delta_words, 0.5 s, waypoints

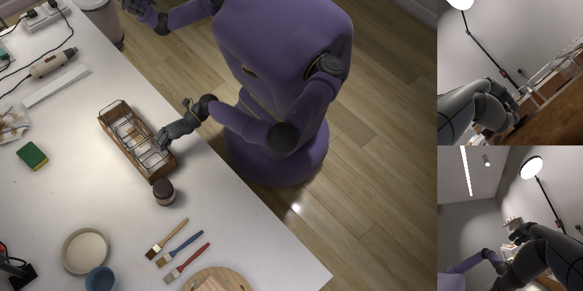R -247 937 1047, 89 24 -39, -26 -43 -87, 83, tips 17 -11 104, 26 92 107, 7 92 107. L -194 1153 640, -47 78 -40, 59 62 52, 3, tips 17 -31 105, 26 -50 107, 7 -50 107. Camera 1249, -1 87 48, 100 1 0

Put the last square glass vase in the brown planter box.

R right 0 tipaway 0 L right 1 up 25 tipaway 0 open 44t500522500i500479499m500479499
